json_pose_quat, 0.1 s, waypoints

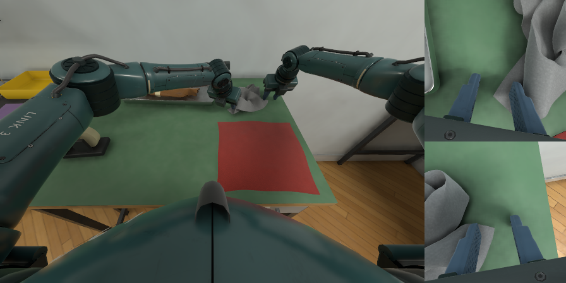R 689 -255 841, 40 2 -92, 6 -100 0, 38. L 631 -65 843, 48 -24 -85, -45 -89 -1, 37. Base. Head 0 50. Camera 106 0 1228, 64 0 -77, 0 -100 0
{"right": {"position": [0.689, -0.255, 0.841], "rotation": [0.006, -0.979, -0.027, -0.204], "gripper": 0.038}, "left": {"position": [0.631, -0.065, 0.843], "rotation": [0.062, 0.934, -0.224, 0.269], "gripper": 0.037}, "base": [0.000, 0.000, 0.000], "head": [0.001, 0.872]}

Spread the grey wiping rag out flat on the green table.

{"right": {"position": [0.689, -0.255, 0.835], "rotation": [0.007, -0.979, -0.032, -0.203]}, "left": {"position": [0.632, -0.065, 0.837], "rotation": [0.061, 0.934, -0.228, 0.270]}, "head": [0.003, 0.872]}
